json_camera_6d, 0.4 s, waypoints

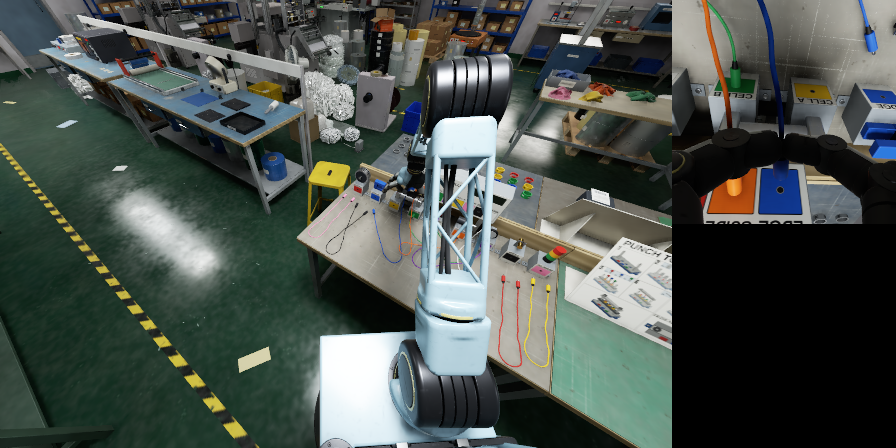R 337 -145 1072, 10 43 90, -85 -43 30, 0, tips 0 -13 158, 30 100 173, 0 8 161, -30 100 174. Base. Camera 902, 0 -65 -76
{"arm": {"position": [0.337, -0.145, 1.072], "rotation": [-0.512, 0.794, -0.327, -0.853, -0.428, 0.297], "gripper": 0.000, "thumb": [0.000, -0.013, 0.158], "index": [0.030, 0.100, 0.173], "middle": [0.000, 0.008, 0.161], "ring": [-0.030, 0.100, 0.174]}, "base": [0.000, 0.000, 0.000]}

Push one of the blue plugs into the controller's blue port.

{"arm": {"position": [0.345, -0.157, 1.081], "rotation": [-0.512, 0.796, -0.321, -0.853, -0.430, 0.294], "gripper": 0.000, "thumb": [0.000, -0.009, 0.155], "index": [0.030, 0.094, 0.176], "middle": [0.000, 0.000, 0.156], "ring": [-0.030, 0.095, 0.176]}, "base": [0.000, 0.000, 0.000]}
